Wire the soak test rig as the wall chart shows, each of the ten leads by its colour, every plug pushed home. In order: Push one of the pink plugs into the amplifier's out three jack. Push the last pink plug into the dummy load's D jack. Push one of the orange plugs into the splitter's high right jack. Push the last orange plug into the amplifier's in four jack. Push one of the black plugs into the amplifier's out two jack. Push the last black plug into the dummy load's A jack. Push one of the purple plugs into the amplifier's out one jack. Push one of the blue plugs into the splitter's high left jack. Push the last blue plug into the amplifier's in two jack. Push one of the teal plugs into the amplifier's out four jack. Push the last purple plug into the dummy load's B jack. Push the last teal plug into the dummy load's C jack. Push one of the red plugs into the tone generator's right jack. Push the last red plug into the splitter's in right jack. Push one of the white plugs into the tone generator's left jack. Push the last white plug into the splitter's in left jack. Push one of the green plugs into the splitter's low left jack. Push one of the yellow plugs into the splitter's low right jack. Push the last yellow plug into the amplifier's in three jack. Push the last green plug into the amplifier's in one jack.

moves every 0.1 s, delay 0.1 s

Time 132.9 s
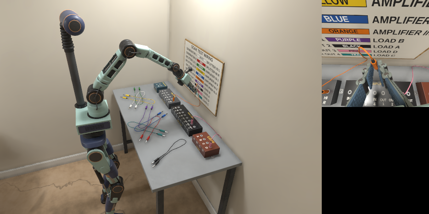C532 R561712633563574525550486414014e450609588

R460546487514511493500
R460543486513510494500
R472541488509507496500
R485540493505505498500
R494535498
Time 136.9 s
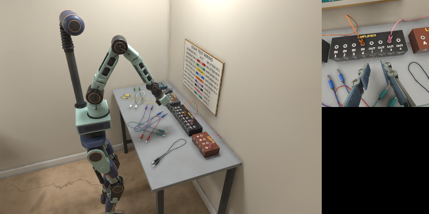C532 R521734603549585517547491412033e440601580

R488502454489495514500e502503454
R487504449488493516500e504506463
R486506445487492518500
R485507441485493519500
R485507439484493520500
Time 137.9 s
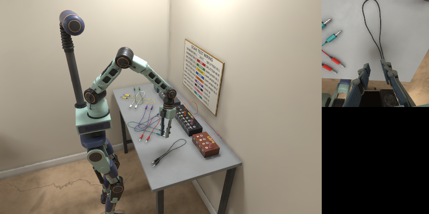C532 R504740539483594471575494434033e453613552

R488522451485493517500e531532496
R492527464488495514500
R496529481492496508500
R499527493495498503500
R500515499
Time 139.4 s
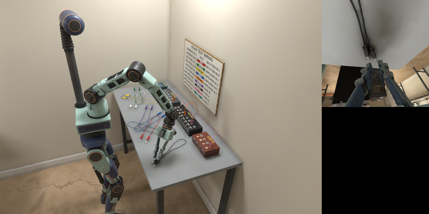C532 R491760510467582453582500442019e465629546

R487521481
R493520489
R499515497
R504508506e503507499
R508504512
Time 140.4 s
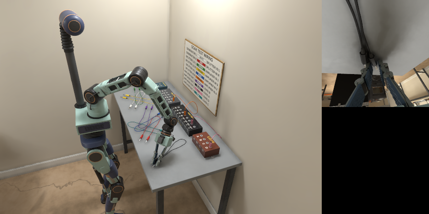C532 R492768511466581452582500443019e470636546

R511504516502500499481
R507504511
R503504506501500499500
hold
hold
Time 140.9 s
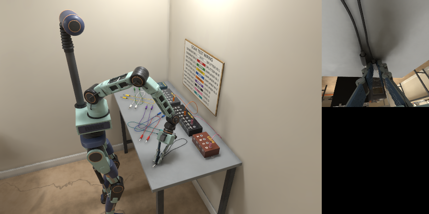C532 R495768515466581452582500443014e471637547

hold
hold
hold
R501489503501500499500
R501473503502501498500
R499457500504502494500
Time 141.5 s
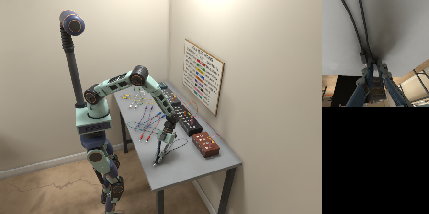C532 R495762516468582453582500443014e468632548

R498450499508504490500
R499447501510505488500
R501447504511506488500e450457491
R506450514512506487500e453464496
R512457524512506486500e460471503
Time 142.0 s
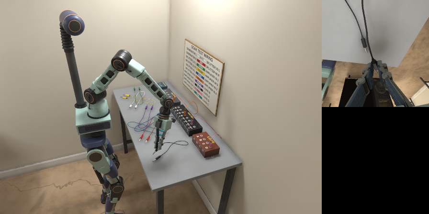C532 R496735518485595471575492435014e443608545

R519467535512506486500e470480506
R524478542512505486500
R525489546512505486500
R526495548512506486500
R526497548512506485500
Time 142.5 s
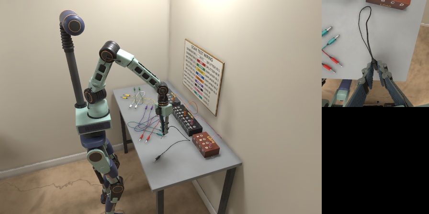C532 R509724541510599492565488425014e432600549

R527497548512505485500
R527497549513505485500
R527497549513506485500
R526498548512506485500
R526498548512505485500
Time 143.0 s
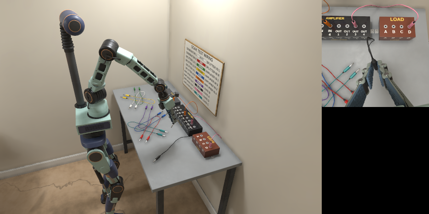C532 R523722567537592510553488416014e432599552

R527500549512505485500
R528503549512505485500
R529506547512505485500
R529509545512505486500
R530514543512506486500
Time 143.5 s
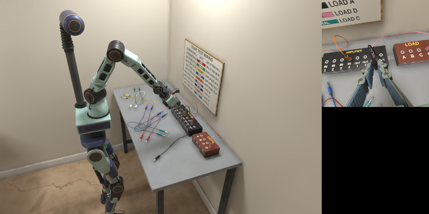C532 R539724592562575524541494409014e443604556

R529520541511506486500
R524527534508504489500
R518531524506502492500
R510531513
R503526505
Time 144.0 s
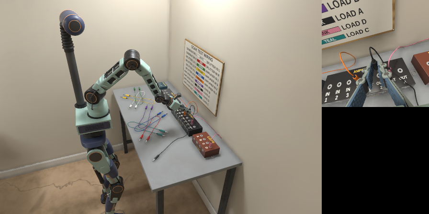C532 R551738607576559528535500406014e462620561

R500515502500500500500
hold
hold
hold
R499503500
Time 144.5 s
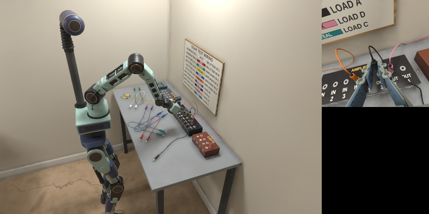C532 R551741608576559528534500406014e465623561

R499506501
R500509501
R500511500
R499513499
R498516499500500500500
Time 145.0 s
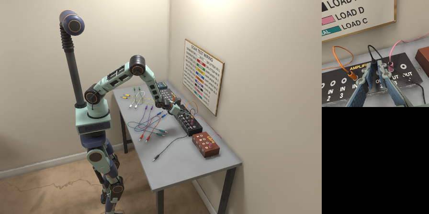C532 R551746607576559528534500406014e468626561

R499517501
R499518501
R499518501
R499520501
R499519501
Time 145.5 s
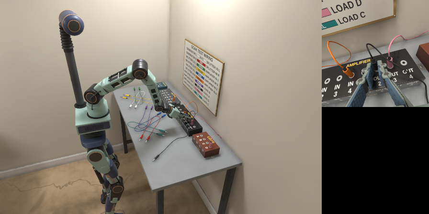C532 R551752607577557529535500406014e472633560

R498515501
hold
hold
R499508501
R499502501499500504516
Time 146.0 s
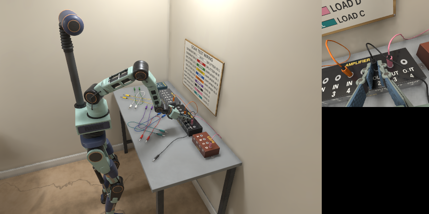C532 R551752607578556528534499406014e472634561

R499501501
hold
hold
R499498499
R490489496
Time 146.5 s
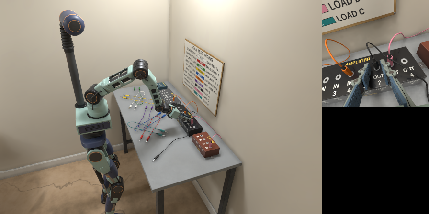C532 R551752608576559528534500406030e471631562

R480479493499500501500
R474473488496498505500
R473474485493496510503
R471476479489495514500
R468477472486494518500
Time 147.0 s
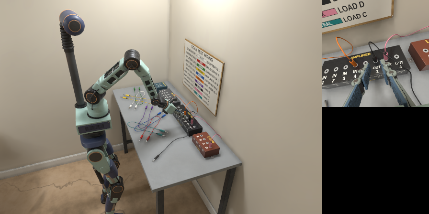C532 R537739601566571525539495408033e455612562

R468482465485493520500
R472490460485493520500
R476498457485493520500
R478502457485493520500
R479504456485493520500
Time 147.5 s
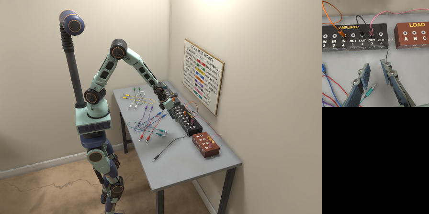C532 R522735580534594509554489417033e442602564

R480506456484493520500
R481507456484493519500
R481508456484493519500
R480508457485494520500
R480509456484493520500
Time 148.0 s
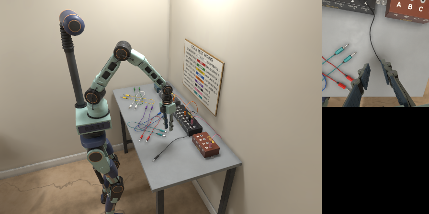C532 R510738556498599484569490428033e449607566

R481512458484493519500
R482516460484493519500
R485521466485493518500
R489526474487494516500
R493528484491496511500
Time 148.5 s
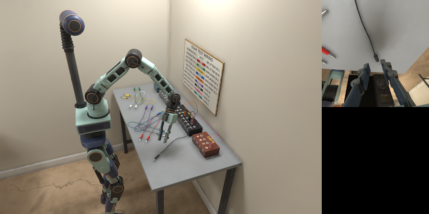C532 R501748537469585458580499439033e465622569

R498526493495498505500
R499515498
R500505500
R500500501500500500500
hold
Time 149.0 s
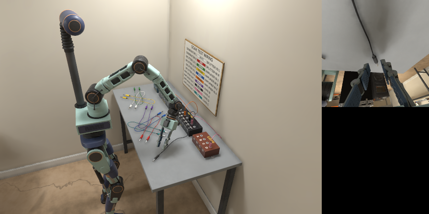C532 R501755535466582454581500441033e470628571

R500500500
R499501498
R493507491500499500500
R487515484
R487522484
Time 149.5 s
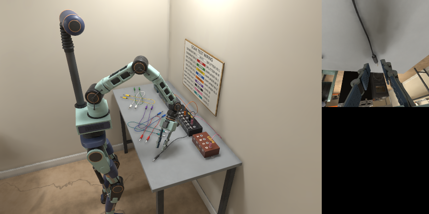C532 R499757533466582453581500441033e470629570

R491525489500499500500
R495523494
R498518497
R499510498
hold
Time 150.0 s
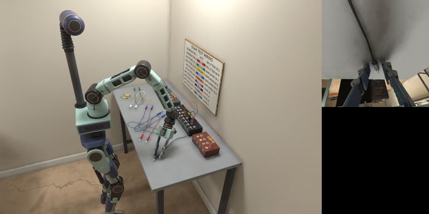C532 R495767528466581453581500442033e474635569

R500504500501500499490
R500504500500500500490
R500504500500500500490
R500504499500500499490
R500504500501500499490
